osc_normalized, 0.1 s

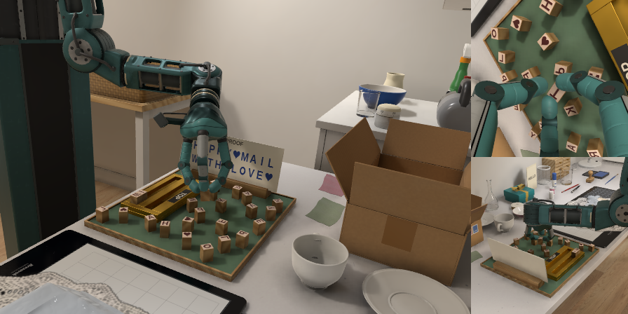R 442 55 80, 37 -30 -88, -56 68 -47, 14, tips 0 -11 149, 14 8 152, -16 9 152. Base. Camera 923 -443 399, -60 72 -35, 75 65 8

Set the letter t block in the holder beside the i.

[-0.124, -0.048, 0.004, 0.021, -0.029, -0.113, 1.00, 0.000, 0.000, 0.000, 0.000, 0.000, 0.000, 0.000, 0.000, 0.000, 0.000, 0.000, 0.000]
